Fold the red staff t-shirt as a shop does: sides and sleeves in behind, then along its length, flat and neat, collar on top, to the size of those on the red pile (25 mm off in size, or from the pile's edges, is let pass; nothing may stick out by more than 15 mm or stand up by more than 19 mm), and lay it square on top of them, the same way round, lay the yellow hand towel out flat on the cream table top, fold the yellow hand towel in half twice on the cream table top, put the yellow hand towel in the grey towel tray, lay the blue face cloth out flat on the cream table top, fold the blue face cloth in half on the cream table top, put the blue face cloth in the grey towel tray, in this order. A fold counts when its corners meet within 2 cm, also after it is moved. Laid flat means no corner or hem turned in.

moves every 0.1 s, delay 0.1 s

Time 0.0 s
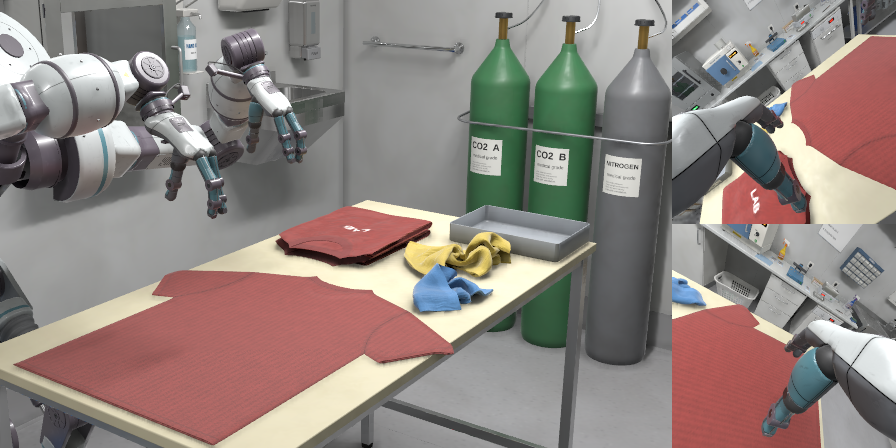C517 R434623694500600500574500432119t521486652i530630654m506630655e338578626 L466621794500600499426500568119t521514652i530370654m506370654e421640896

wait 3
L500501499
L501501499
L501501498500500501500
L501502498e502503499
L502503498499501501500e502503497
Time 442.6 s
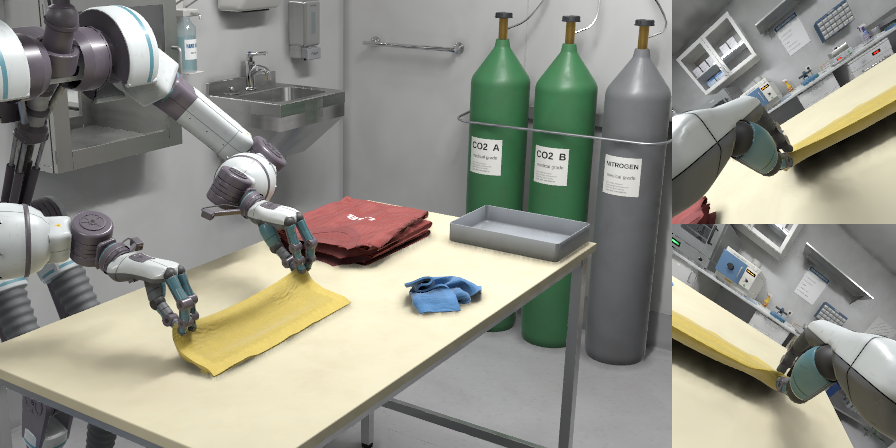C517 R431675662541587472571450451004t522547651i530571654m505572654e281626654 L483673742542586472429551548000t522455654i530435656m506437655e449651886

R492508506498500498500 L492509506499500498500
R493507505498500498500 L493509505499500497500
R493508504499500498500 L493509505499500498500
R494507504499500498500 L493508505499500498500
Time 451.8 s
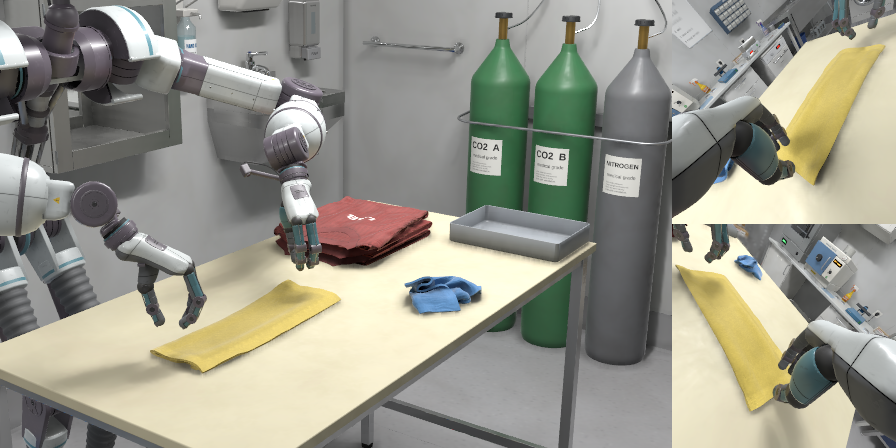C517 R427670662505600498600495492029t521533654i530583655m506583654e289593641 L484670744504600496458505591028t521467653i530418654m506417654e476609885

R494504508499517499500 L491504503499483499500
R494504508500517499500e499506501 L491504503499483499500
R494503508500517499500 L491503503499483499500
R495503508500516499500 L491503502500484499500
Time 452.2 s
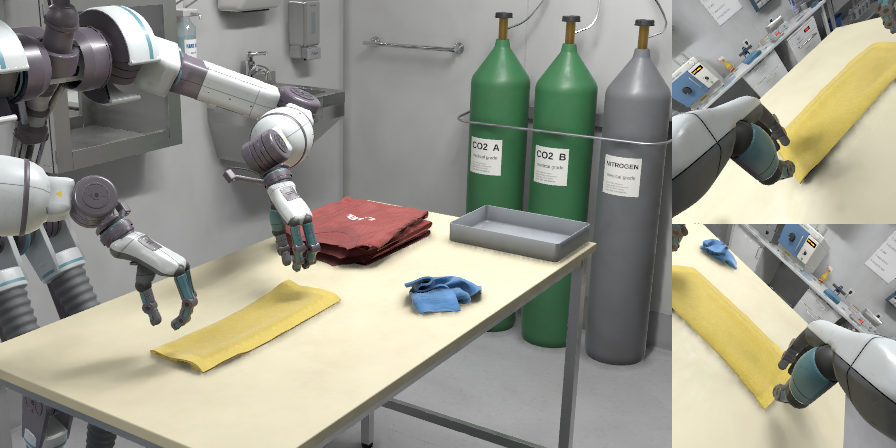C517 R424671666506600497594493467029t521533654i530583655m506583654e287597642 L480671745505600495436507577028t521467653i530418654m506417654e474615884

R495504508500514499500 L492504502500485500500
R496502506499513499500 L493503502500487500500e499509490
R496503505499511499500 L494503502500489499500e500507491
R496502505500509499500 L495501502500490499500
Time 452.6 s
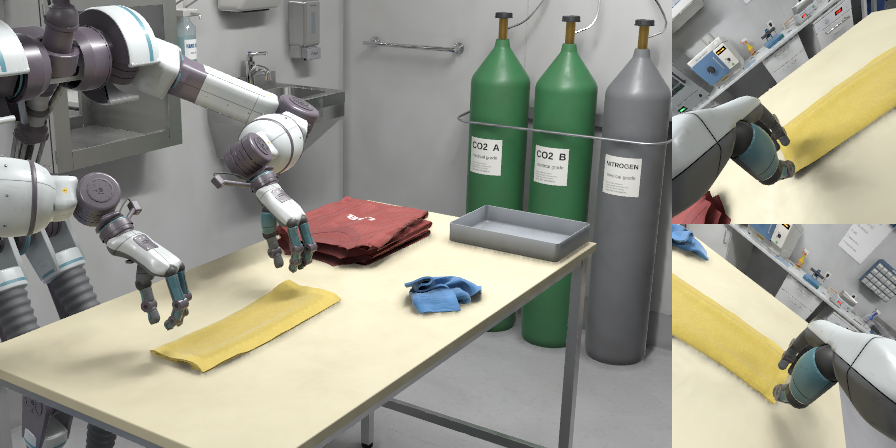C517 R422672668507600495585491448029t521533654i530583655m506583654e289601642 L477672746507600495421508561028t521467653i530418654m506417654e473621880

R497503504500508500500 L495502502500492500500
R498501503500505500500 L497501501500495500500
R499501502500503500500 L498502500500497500500
hold
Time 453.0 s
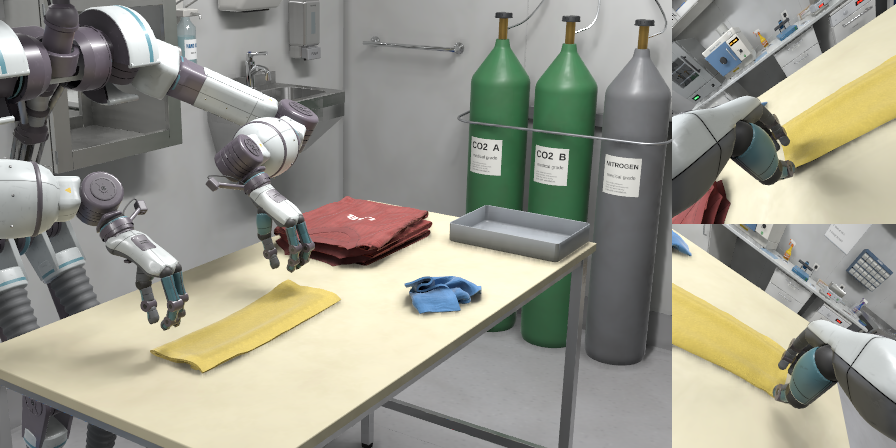C517 R421673670507600495579491440029t521533654i530583655m506583654e290603643 L475673747507600495415509553028t521467653i530418654m506417654e473624877

hold
hold
R500502501 L500502500
R500504501 L500504501
R499507500500500501500 L500508501
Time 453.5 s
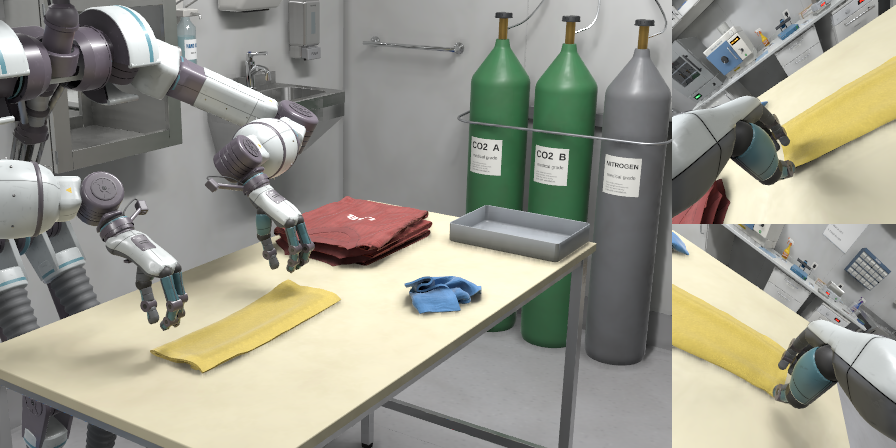C517 R421673670507600495579491439029t521533654i530583655m506583654e291604643 L475673747508600495415509552028t521467653i530418654m506417654e473624877

R499510500 L500510500
R499512501 L499512500
R499513501 L499513501
R499512501 L499512501
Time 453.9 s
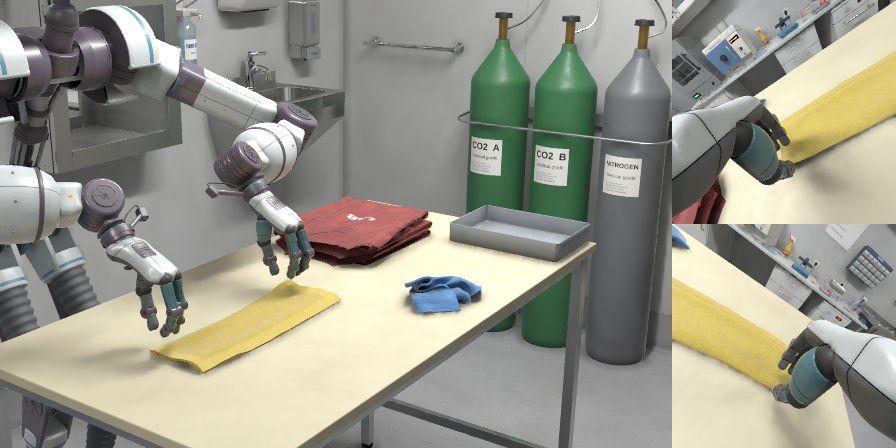C517 R421677670506600495579492439029t521533654i530583655m506583654e291605643 L475677747508600496415509552028t521467653i530418654m506417654e472626877

R498511501e501501500 L499511500
R499508501 L500508500
R500505500 L500505500
L501502500
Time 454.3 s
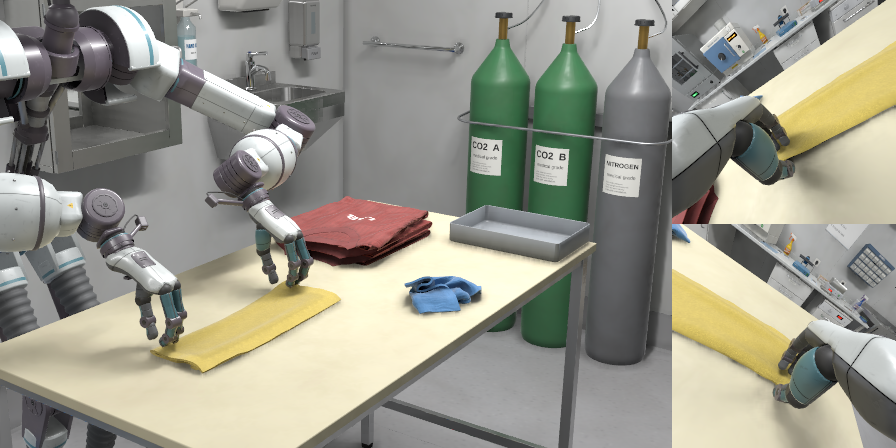C517 R420682671506600495579492439029t521533654i530583655m506583654e291606643 L475682747508600496415509552028t521467653i530418654m506417654e470628878

hold
hold
hold
R500501500 L499501500
R500503499 L499502500
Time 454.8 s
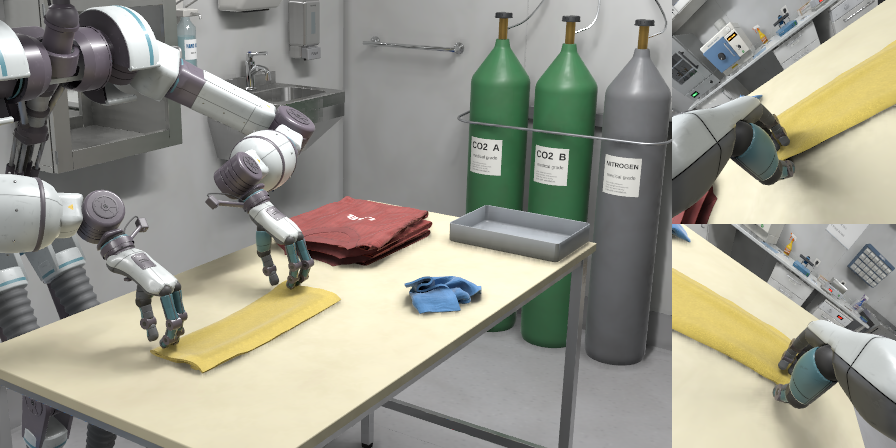C517 R420682671506600495579492439029t521533654i530583655m506583654e291607643 L475683747508600495415509552028t521467653i530418654m506417654e470628878

R500504499 L500503500
R500503500 L500503500
R500503500 L500503500
R500503500 L500503500
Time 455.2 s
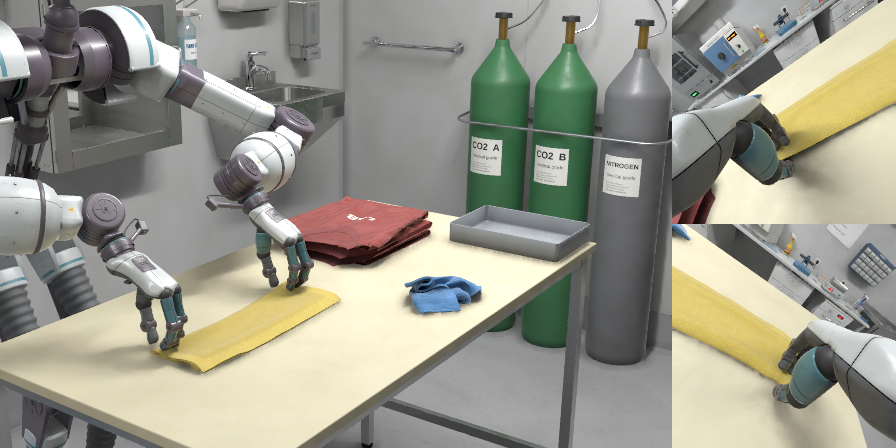C517 R420684671506600495579492439029t521533654i530583655m506583654e291607644 L475684747508600496415509552028t521467653i530418654m506417654e470629878

R500503500 L500504500
R500503500 L500504499i500499500
R500503500 L500504499
Ri500500499
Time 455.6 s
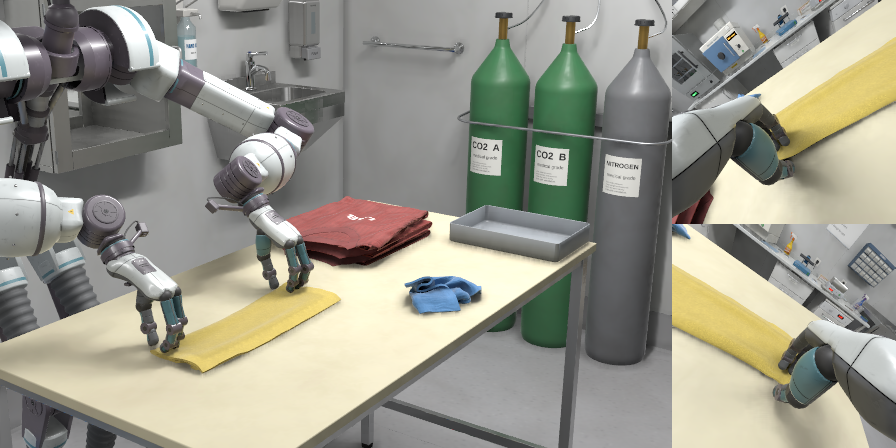C517 R420685671507600494579491439029t521533654i530583655m506583654e292608644 L475685747508600495415509552028t521467653i530418654m506418654e470629878

Lm500499501
R501502499
Ri500499500 Li500499501
hold
Rm500500501
Rt500505499i500498500m500497500 L501503500t500497500i500502500m500503500
R501502499t500506499i500496500m500495500 Lt500495500i500506500m500505500
